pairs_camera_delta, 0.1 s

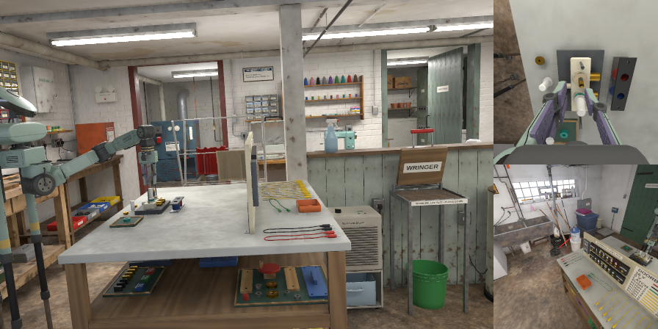R -486 82 1937, 5 99 13, 100 -5 -4, 31. Base. Camera 1316, -6 -99 -13

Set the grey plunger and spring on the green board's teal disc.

position x=+12 y=+10 z=+4 rotation rx=+0.3 ry=+0.0 rz=-0.5
